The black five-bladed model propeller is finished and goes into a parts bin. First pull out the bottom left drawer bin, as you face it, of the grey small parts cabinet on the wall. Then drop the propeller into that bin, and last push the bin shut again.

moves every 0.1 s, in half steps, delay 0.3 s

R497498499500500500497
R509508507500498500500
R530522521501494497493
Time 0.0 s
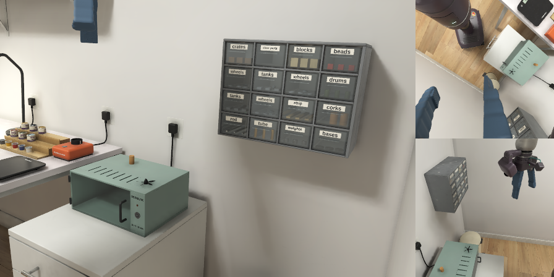C515 R433499445500600500474500597116e395402405

R548540535503492497500
R559548546506490493496
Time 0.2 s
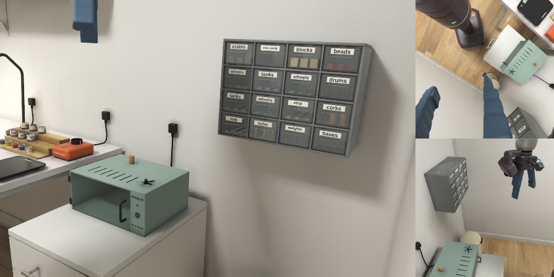C515 R434500446500600500474500596113e396403406

R569552550507490491500
R572554553507488491495
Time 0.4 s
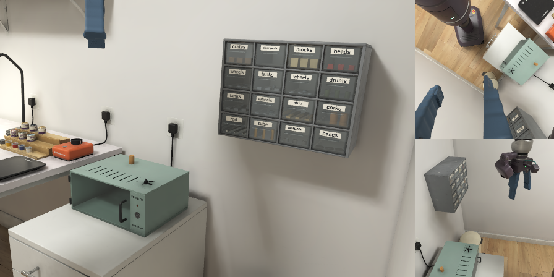C515 R439504450501600501471500596108e401406410

R572554552507486491500
R572556552507486491496
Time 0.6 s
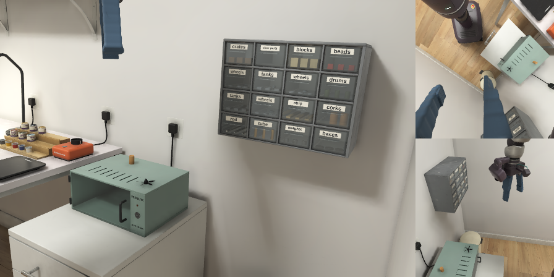C515 R444509454502600502467499595104e404409412

R572552553510484487500
R570554554512482487496
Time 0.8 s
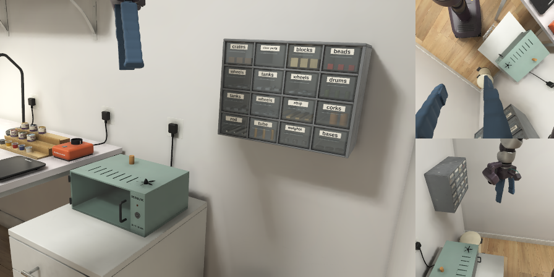C515 R452515460504600504463498593099e410414418

R570554552511480485500
R574552553513478484495
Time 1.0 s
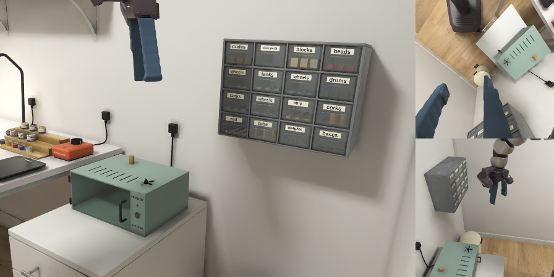C515 R461521466506600506458497591095e416420423

R572552552515474483500
R572552552514472482497
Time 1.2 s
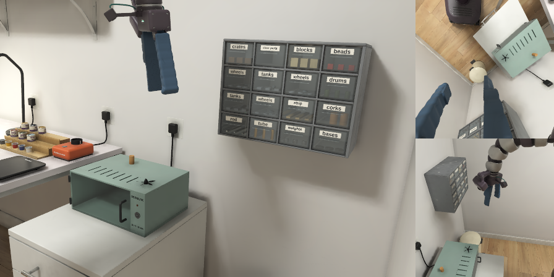C515 R468528472509599510451495587091e420426427

R572548552515470479500
R566548547516470481496
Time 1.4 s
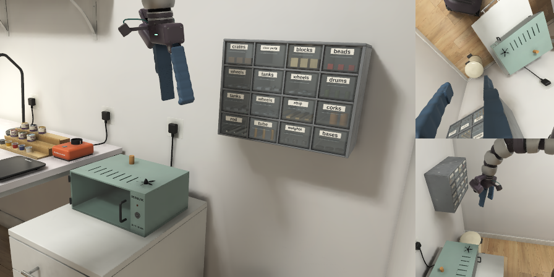C515 R478536479512598516441494580086e427436432

R563544546516470481500
R560540543514472482500
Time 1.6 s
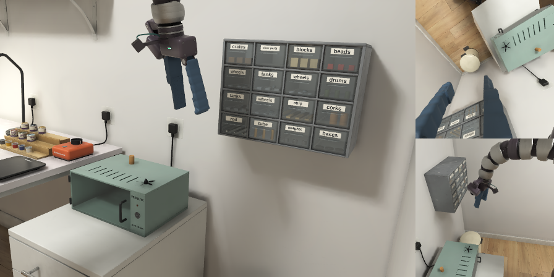C515 R484540484515597521434494575083e429440433

R551534536513476484500
R545530534511480485496
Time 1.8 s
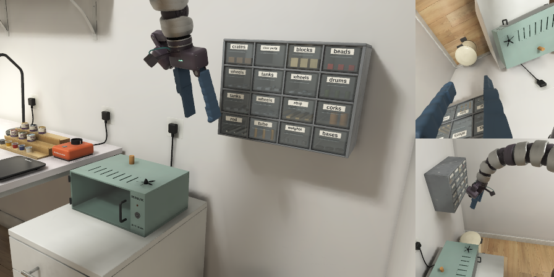C515 R493547491518594530423495564079e435451436

R539522528510484487500
R530518521509486490500
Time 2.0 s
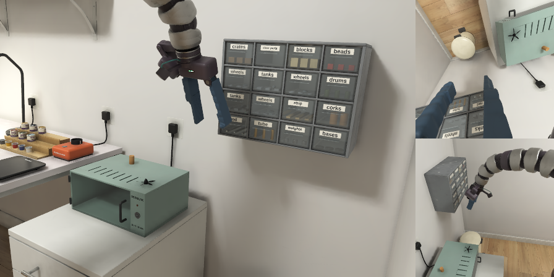C515 R498552495519592535417496556079e438458438

R523508515507490491500
R514506509504494494500
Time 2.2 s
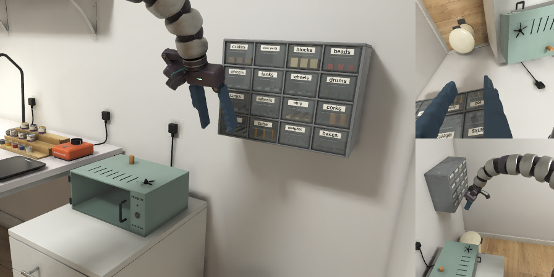C515 R502555499520590539413498550075e440464439

R507502506503496497500
hold
